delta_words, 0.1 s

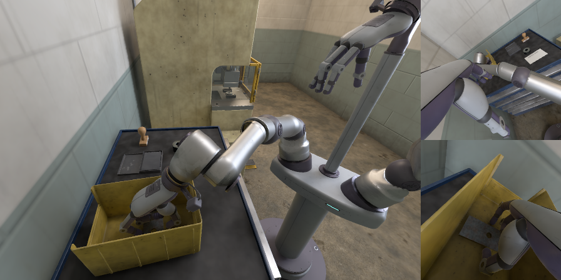R -122 466 264, 3 100 -5, -98 2 -18, 29, tips 17 15 121, 26 87 122, 6 34 93, -11 30 82. L 318 135 456, 0 100 0, 96 0 28, 106, tips 17 12 136, 28 -115 137, 5 -116 138, -18 -116 134. Camera 1437, 2 57 82, 100 -4 0

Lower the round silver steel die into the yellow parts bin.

R left 3 up 16 near 2 tipnear 1 cw 1 tipleft 2 open 1t500500500i500500500m500502504r500501505 L right 0
